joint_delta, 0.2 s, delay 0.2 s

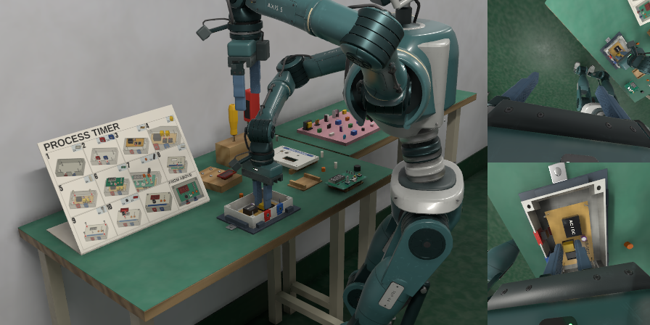R joints 74 9 -104 92 73 -74 27, 379 33 37, 1 1 -100, 87 -49 0, 24. L joints 1 121 25 113 129 -99 32, 322 345 438, 0 0 -100, 0 -100 0, 110. Torso joints 446. Base. Camera -17 1566 818, 26 -89 -38, -96 -26 -4

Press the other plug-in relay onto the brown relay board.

R542513538545538453512500 B500500500
